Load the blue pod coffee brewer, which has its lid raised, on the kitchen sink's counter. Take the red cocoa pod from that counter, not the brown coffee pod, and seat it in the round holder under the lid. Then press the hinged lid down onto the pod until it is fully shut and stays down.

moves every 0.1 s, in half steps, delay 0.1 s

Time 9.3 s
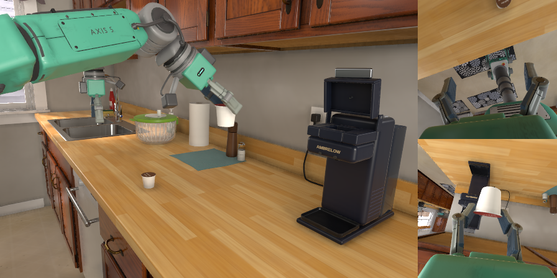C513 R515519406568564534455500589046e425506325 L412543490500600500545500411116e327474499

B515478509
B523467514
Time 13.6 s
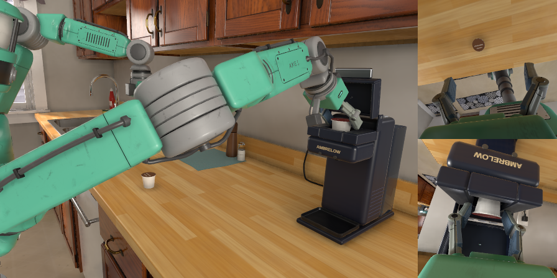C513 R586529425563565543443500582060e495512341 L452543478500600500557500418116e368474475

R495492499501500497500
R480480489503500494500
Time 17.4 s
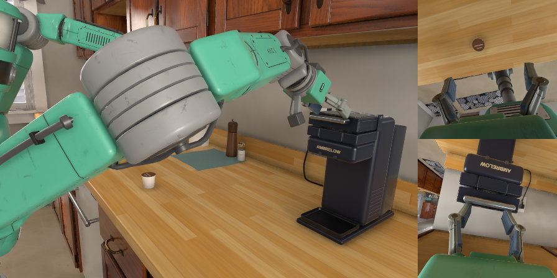C513 R574521416571550549443500582060e489507319 L452543478500600500557500418116e368473475

R497504499
hold
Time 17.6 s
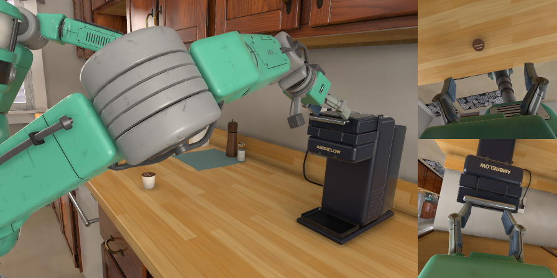C513 R574522415571550549443500582060e490507318 L452543478500600500557500418116e368473475

R498508501
R498510501
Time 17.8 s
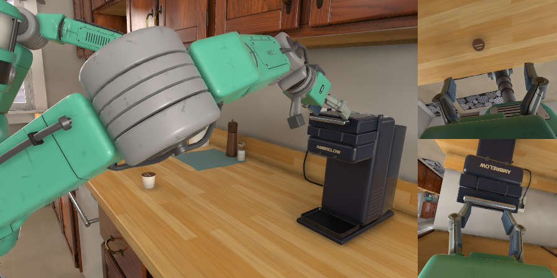C513 R574522415571550549443500582060e490507318 L452543478500600500557500418116e368473475

R498512501
hold
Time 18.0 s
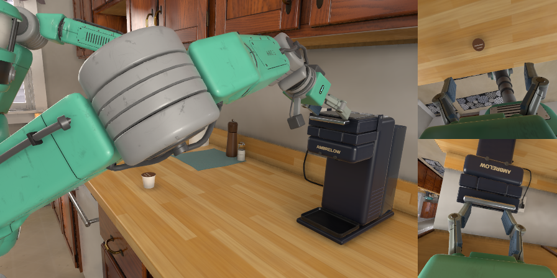C513 R574522415572549550443500582061e490507318 L452542478500600500557500418116e368474475

hold
R492490498497500502540e502504503
R483468491497500502540
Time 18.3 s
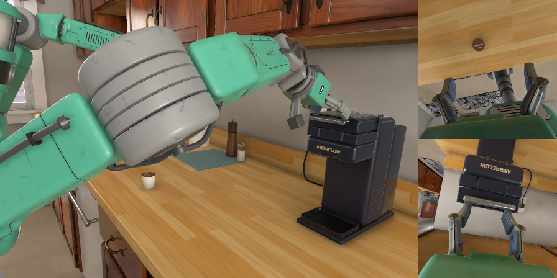C513 R574522415572549550443500582061e490507318 L452543478500600500557500418116e368474475

R463446476498500501540
R437438460500500500540
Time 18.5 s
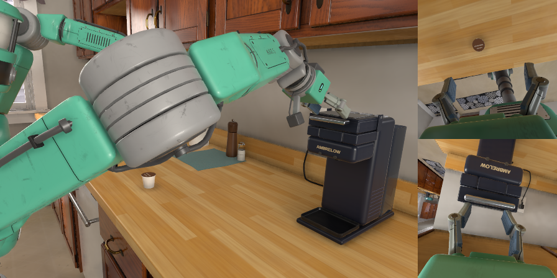C513 R573520415571550549443500582064e489507318 L453543478500600500557500418116e368474475

R420452447500500500527
R419470445e477506433
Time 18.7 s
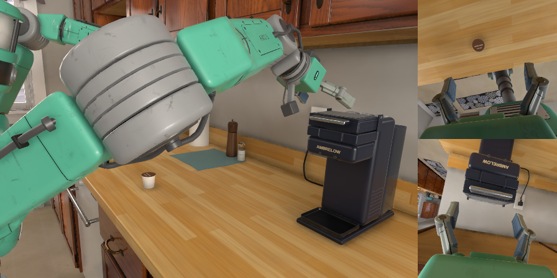C513 R567514411571550549443500582100e486505313 L453543478500600500557500418116e368474475

R435482457
R454488469
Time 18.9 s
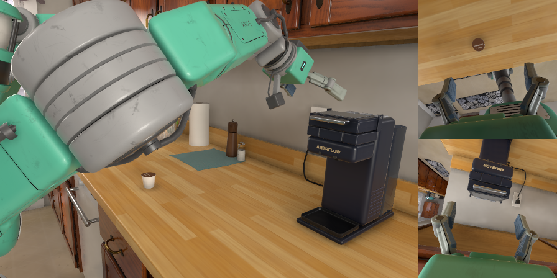C513 R559511405571550549443500582111e483505305 L452542478500600500557500418116e368474475

R473492486
hold
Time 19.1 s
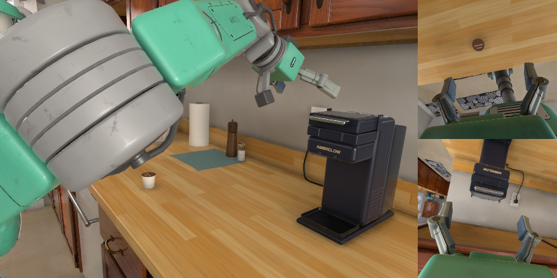C513 R554510401571550549443500582112e481506301 L452543478500600500557500418116e368474476

hold
hold
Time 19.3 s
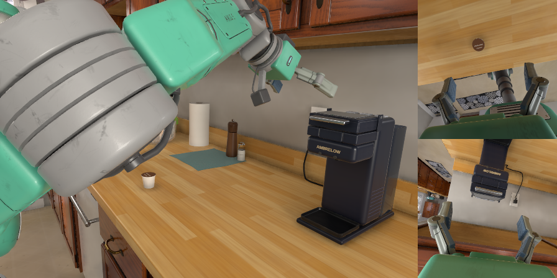C513 R553510401571550549443500582112e481506300 L452543478500600500557500418116e368474476

hold
hold
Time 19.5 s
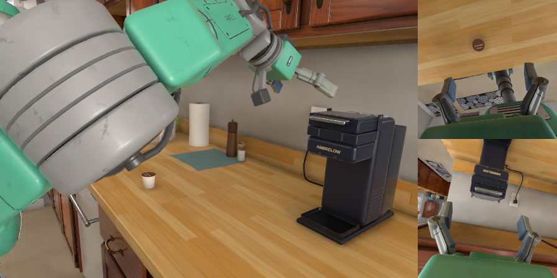C513 R553510401571551549443500582112e481506300 L452543478500600500557500418116e368474476

R497498499
hold
hold
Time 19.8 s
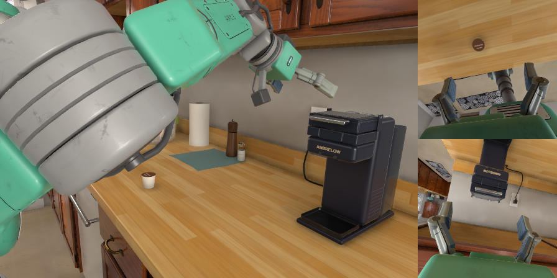C513 R553510401571551549443500582112e481506300 L452543478500600500557500418116e368474476

hold
hold
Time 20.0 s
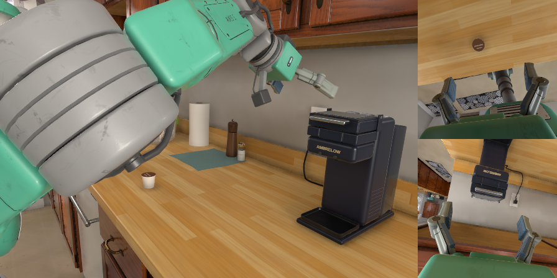C513 R553510401571551549443500582112e481506300 L452543478500600500557500418116e368474476

hold
hold
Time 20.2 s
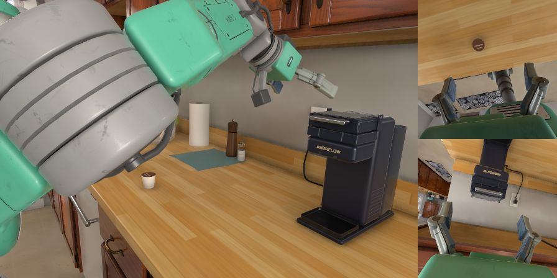C513 R553510401571551549443500582112e481506300 L452543478500600500557500418116e368474476

hold
hold
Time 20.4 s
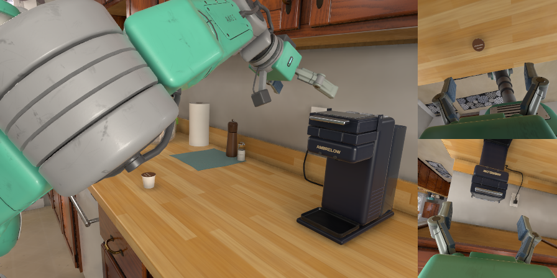C513 R553510401571551549443500582112e481506300 L452543478500600500557500418116e368474476

hold
hold
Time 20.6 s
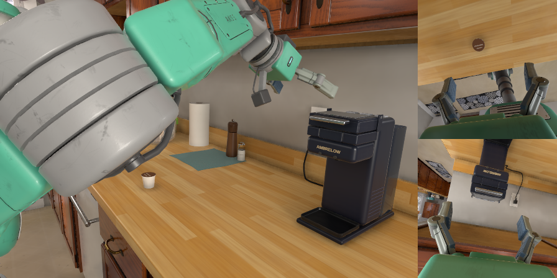C513 R553510401571551549443500582112e481506300 L452543478500600500557500418116e368474476

done
